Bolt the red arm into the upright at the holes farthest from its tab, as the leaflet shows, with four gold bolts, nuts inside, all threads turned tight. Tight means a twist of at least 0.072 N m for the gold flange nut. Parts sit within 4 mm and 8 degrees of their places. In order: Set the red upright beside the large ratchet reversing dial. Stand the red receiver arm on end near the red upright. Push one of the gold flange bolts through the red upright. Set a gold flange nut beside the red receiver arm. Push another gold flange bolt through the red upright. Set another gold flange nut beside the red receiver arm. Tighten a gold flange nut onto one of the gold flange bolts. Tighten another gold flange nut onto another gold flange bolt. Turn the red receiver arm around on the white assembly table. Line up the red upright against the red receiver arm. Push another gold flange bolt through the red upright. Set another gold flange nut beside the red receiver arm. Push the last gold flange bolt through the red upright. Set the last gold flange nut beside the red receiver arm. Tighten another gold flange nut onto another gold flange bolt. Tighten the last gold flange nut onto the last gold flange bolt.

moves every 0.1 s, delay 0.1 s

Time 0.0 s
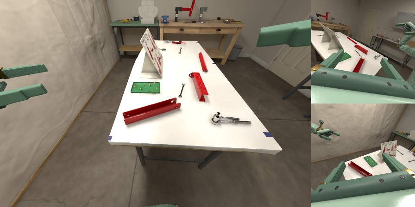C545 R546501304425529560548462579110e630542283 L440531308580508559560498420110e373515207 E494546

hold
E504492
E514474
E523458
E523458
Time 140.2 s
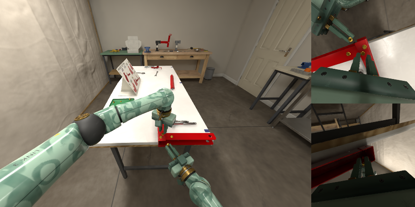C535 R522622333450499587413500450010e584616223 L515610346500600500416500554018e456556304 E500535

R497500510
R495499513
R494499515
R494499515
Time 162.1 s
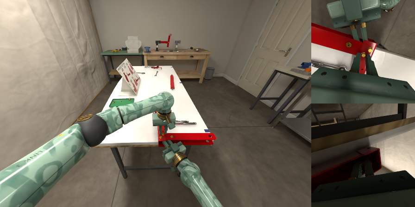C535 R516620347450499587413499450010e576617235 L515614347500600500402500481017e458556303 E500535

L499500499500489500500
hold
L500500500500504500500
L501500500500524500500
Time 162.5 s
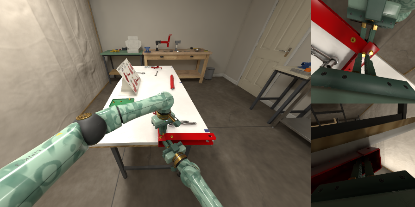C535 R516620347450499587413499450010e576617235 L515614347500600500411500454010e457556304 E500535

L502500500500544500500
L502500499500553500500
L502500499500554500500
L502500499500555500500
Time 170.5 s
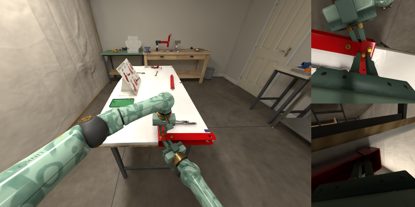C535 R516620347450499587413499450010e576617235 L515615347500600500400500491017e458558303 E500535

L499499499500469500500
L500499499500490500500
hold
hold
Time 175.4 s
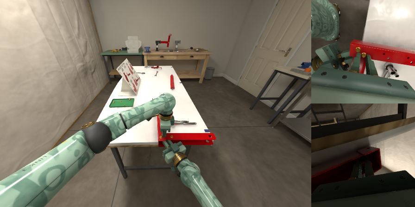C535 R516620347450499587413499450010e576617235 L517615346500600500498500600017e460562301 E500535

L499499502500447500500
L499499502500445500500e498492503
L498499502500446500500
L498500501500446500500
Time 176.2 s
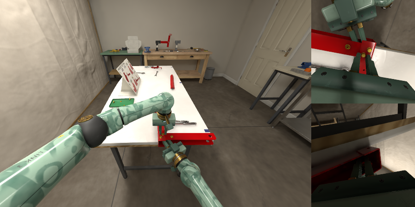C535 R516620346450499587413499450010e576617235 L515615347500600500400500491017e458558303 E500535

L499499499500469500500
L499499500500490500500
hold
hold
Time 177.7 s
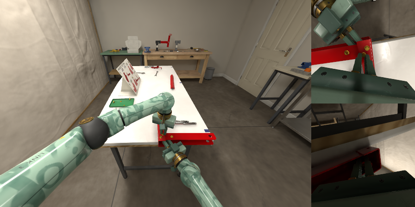C535 R516620346450499587413499450010e576617235 L516615347500600500412500548010e459559302 E500535

L501500497500555500500
L501500497500555500500
L500500497500551500510
L500500498500531500507
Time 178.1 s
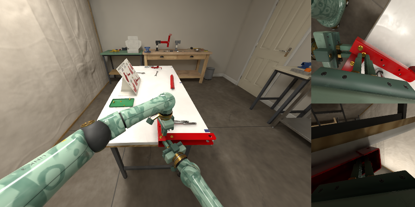C535 R516620346450499586414499450010e576617235 L517615346500600500477500597010e460562302 E500535

L500500499500511500500
hold
L500499499500496500500
L500499500500476500500e500494501
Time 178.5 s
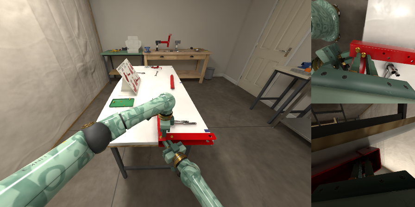C535 R516620346450499586414499450010e576617235 L517615346500600500506500600017e460562301 E500535

L500499502500456500500
L500499502500447500500
L499500502500445500500
L498499502500445500500
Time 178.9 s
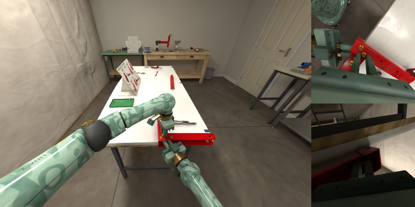C535 R516620347450499587413499450010e576617236 L517615346500600500452500587017e460561302 E500535

L497499501500446500500
L498499501500446500500
L498499501500445500500
L497499500500446499500
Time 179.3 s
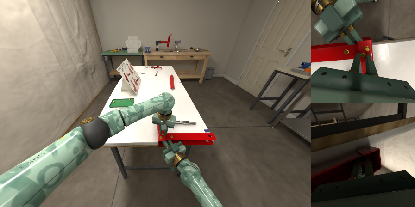C535 R516620347450499587413499450010e576617236 L516615347499600500402499522017e459559303 E500535

L497500499500450499483
L499500499500469500500
L500500499500489500500
hold
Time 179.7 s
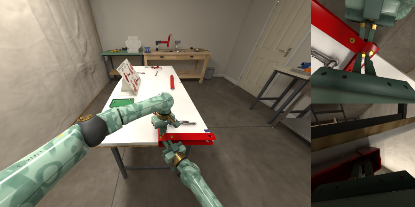C535 R516620347450499587413499450010e576617236 L515615347499600500410500456010e458557303 E500535

L500499499500504500500
L501500500500524500500
L502500500500544500500
L502500499500553500500
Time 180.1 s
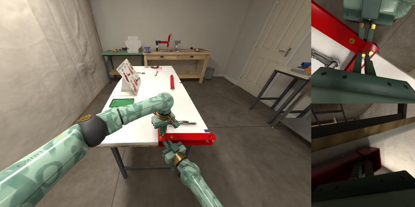C535 R516620347450499587413499450010e576617235 L515615347500600500405500468010e458558303 E500535

L502500499500555500500e503502500
L502500498500555500500
L502500498500552501500
L501500498500539501500
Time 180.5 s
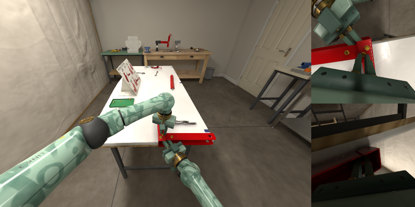C535 R515620347450499586414499450010e576617235 L516615347500600500413500549010e459559303 E500535

L500500498500525500500
L500500498500519500500
L500500499500518501500
L500500499500518501500
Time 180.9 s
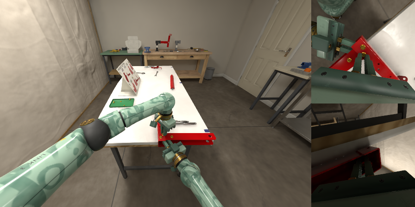C535 R516620347450499586414499450010e576617235 L517615346500600500443500582010e459560302 E500535

L500500498500521500500
L500500498500533500500
L499500497500543500510
L499500498500530500507
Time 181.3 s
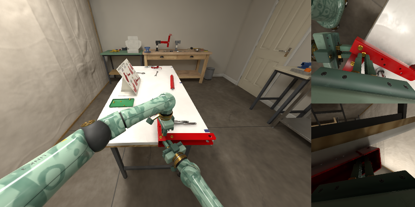C535 R516620347450499587413499450010e576617235 L517615346500600500478500598010e460561302 E500535

L499500499500511500500
hold
L501500500500496500500
L500499501500476500500
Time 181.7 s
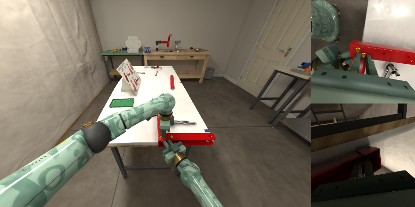C535 R516620347450499587413499450010e576617235 L517615346500600500506500600017e459562302 E500535

L500499502500456500500
L499499502500447500500
L499499502500445500500
L498499502500445500500
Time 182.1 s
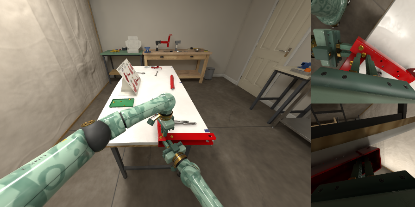C535 R516620347450499587413499450010e576617235 L517615346500600500452500588017e460561302 E500535

L498500501499446500500
L498500501499446500500
L498499501500446500500e495492502
L497499500500446500500
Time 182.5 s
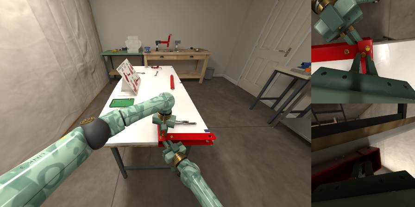C535 R516620347450499587413499450010e576617235 L516615347499600499402500522017e459559302 E500535

L497499499500450500483
L498499499500469500500
L499500500500489499500
hold
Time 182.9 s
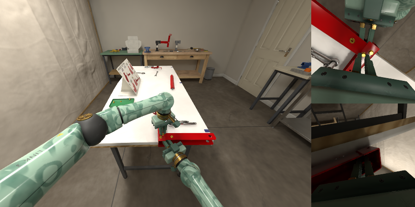C535 R516620347450499587413499450010e576617235 L515615347499600500410499456010e458556303 E500535

hold
hold
L501500500500524501500
L502500500501547501500
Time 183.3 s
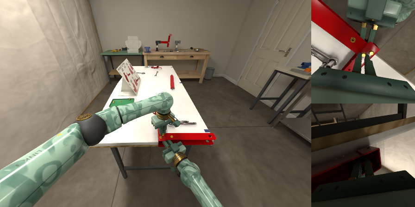C535 R516620347450499587413499450010e576617235 L515615347500600500411500454010e457556303 E500535

L503500499501554500500
L502500499500555500500
L502500498499555500500
L501500498500553500500
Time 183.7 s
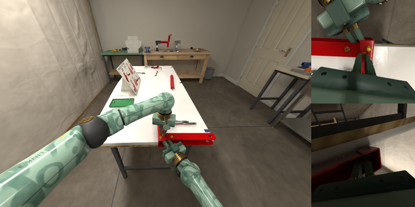C535 R516620346450499587413499450010e576617235 L516615347500600500404500528010e459558303 E500535

L501500498500540500500
L500500498500526501500
L500500498500520501500
L499500498500519500500
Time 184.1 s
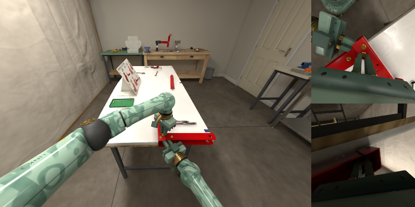C535 R515620347450499587413499450010e576617235 L517615347500600500437500578010e460560302 E500535

L499500498500519500500
L499500498500519501500
L499500498500519501500
L499500498500519500500
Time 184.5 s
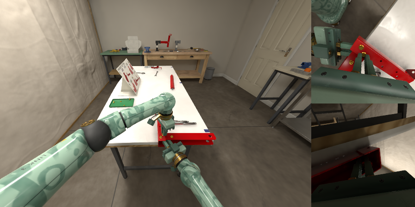C535 R515620346450499587413499450010e576617235 L517615346500600500461500592010e460561302 E500535

L499500498500519500500
L499500498500518501500
L499500498500518501500
L498500498500518500510
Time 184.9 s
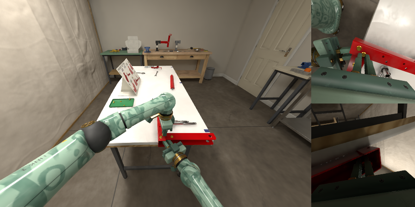C535 R516620346450499587413499450010e576617235 L517615346500600500488500599010e460562302 E500535

L498500499500511500507
hold
L500500499500501500500
hold
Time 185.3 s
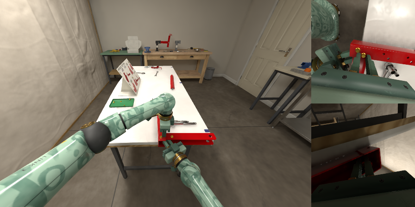C535 R516620347450499587413499450010e576617235 L517615346500600500504500600017e459562301 E500535

hold
L500499501500496500500
L500499501500477500500
L500500502499456500500
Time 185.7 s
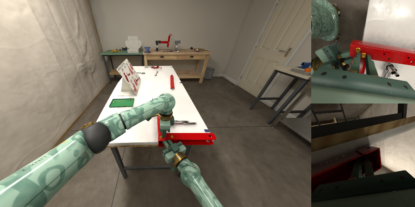C535 R516620347450499587413499450010e576617235 L517615346500600500503500600017e459562301 E500535

L499500503499447500500
L499499502500446500500
L498499502500446500500e497492503
L498499501500445500500
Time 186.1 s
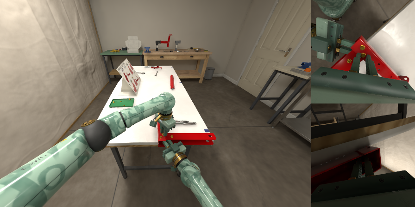C535 R516620347450499587413499450010e576617235 L516615347500600500434500575017e460561302 E500535

L497499501500445500500
L498499500500445500500
L497500500500446500500
L497500500500450499483
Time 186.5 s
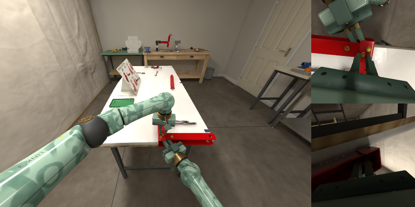C535 R516620347450499587413499450010e576617235 L516615347499600500400499501017e458558303 E500535

L498499499500469499500
L499499499500489500500
hold
L500499500500505500500
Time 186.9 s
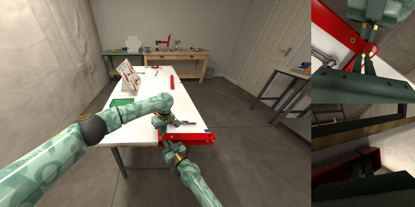C535 R516620346450499587413499450010e576617235 L515615347500600500411500454010e457556303 E500535

L501499500500524500500
L501499500500542500500
L501499500500539500500
R500500500500500500500 L499500500500482500500
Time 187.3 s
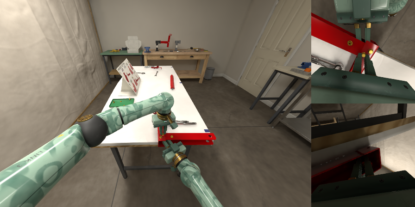C535 R515620346450499587413499450010e576617235 L515615347500600500401500485010e458557303 E500535

L498500500500467500500
hold
hold
hold
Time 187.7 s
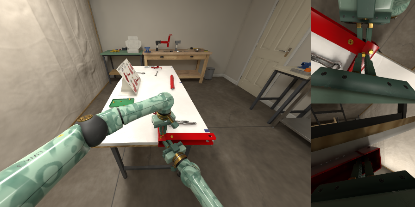C535 R516620346450499587413499450010e576617235 L515615347500600500405500469010e458557303 E500535

L500500500500511500500
L501500500500521500500
L501500499500525500500
L501500499500525500500
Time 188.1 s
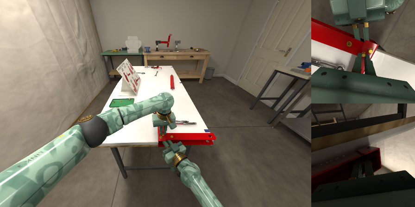C535 R516620346450499587414499450010e576617235 L515615347500600500401500488010e458558303 E500535

L500500499500516500500
L500500500
hold
hold
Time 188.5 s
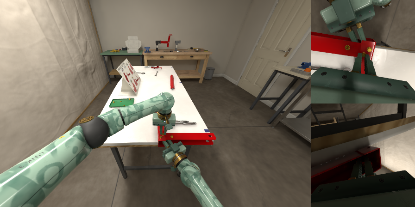C535 R516620347450499587413499450010e576617235 L516615347500600500400500506010e459558303 E500535

hold
L500500500501501500510
L500500500501501500507
L500500500500500500500
hold
L500499499
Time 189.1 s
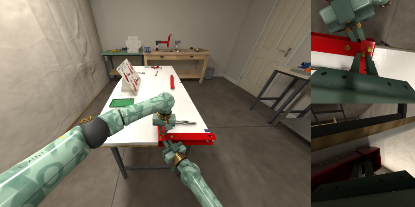C535 R516620346450499587413499450010e576617235 L516615347500600500400500507017e459558303 E500535

hold
hold
R500500500500500500510
R500500500500500500504
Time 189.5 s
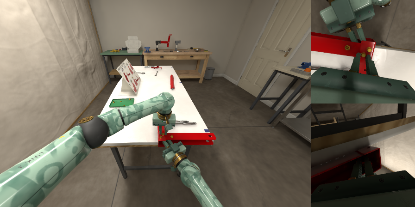C535 R516620346450499587413499450010e576617235 L516615347500600500400500507017e458558303 E500535

hold
R499499499
hold
hold
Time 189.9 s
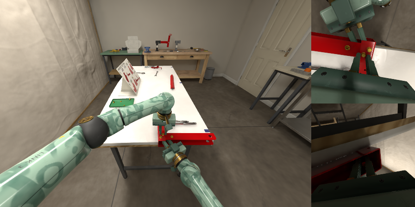C535 R516620346450499587413499450014e576617235 L516615347500600500400500507017e458558303 E500535

hold
hold
R500501500 L500494499500501500500
R501502499 L499489499500502500500
R504502493 L497484496500508500500
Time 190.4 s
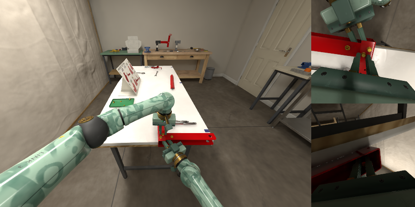C535 R516620346450499587413499450014e576617235 L516614347500600500400500507017e458558303 E500535

R508502485 L496482492500516500500
R513501475 L494484489500525500500
R517500468501500499500 L493489488499529500500
R517498470505500492500 L494494490499524500500
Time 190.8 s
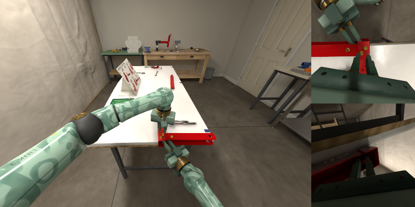C535 R519621340450499587413499450014e581617229 L514607344500600501405500531017e453556304 E500535

R513496478510500483500 L497497493499515500500
R508495487516500473500 L498498496500508500500
R503493494521500465500
R500493498523500460500
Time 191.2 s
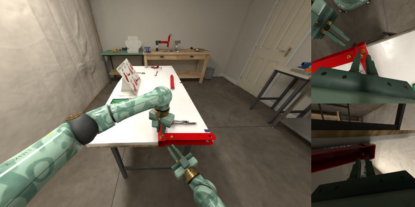C535 R525620330450499586417528452014e587615220 L512605341500600500416500554017e450556304 E500535

R500493499523500459500
R501492498523500459500
R501492498523500459500
R500493499523500460500
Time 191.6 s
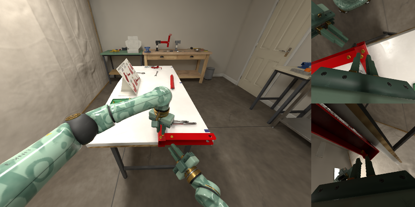C535 R525616329449500586454585473014e589614220 L512605341500600500416500555017e450556304 E500535

R500492499523500460500
R500492498523500459500
R501493498523500459500
R501493499523500459500
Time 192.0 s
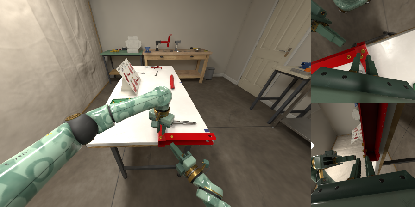C535 R525613329449501586515599508014e592614221 L512605341500600500416500554017e450556304 E500535

R500493499523500460500
R501492499523500460500e510497505
R501492499523499460500e512496508
R501493501522499461500e515494512
